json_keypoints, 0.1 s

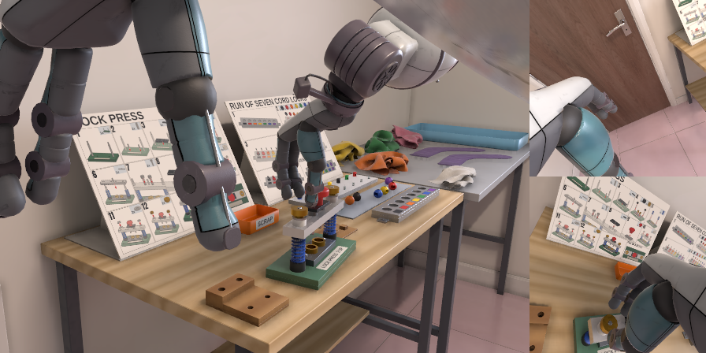R 711 -105 163, 1 -1 -100, 83 -56 1, 28, tips 17 32 153, 34 81 155, 9 81 153. L 599 429 306, 0 0 -100, -100 0 0, 119, tips 22 14 152, 30 -130 154, 6 -130 154. Base. Camera 396 625 387, 45 -86 -24, -88 -47 2
{"right": {"points": [710.6, -104.0, 283.3, 691.3, -91.4, 163.1, 731.2, -118.6, 163.5], "thumb": [17.1, 32.1, 152.7], "index": [34.5, 81.1, 154.5], "middle": [9.1, 80.6, 153.1]}, "left": {"points": [599.1, 429.0, 425.6, 529.4, 428.8, 305.8, 668.4, 429.0, 305.5], "thumb": [21.5, 13.6, 151.9], "index": [29.9, -129.6, 153.6], "middle": [5.8, -130.2, 154.5]}, "base": [0.0, 0.0, 0.000]}

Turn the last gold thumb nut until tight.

{"right": {"points": [698.5, -116.9, 318.3, 670.5, -103.6, 198.2, 727.8, -130.0, 198.4], "thumb": [20.1, 25.1, 152.7], "index": [33.5, 90.1, 154.5], "middle": [9.1, 90.6, 154.1]}, "left": {"points": [598.3, 428.3, 426.3, 528.6, 428.2, 306.4, 667.6, 428.3, 306.2]}, "base": [-0.1, 0.0, -0.001]}
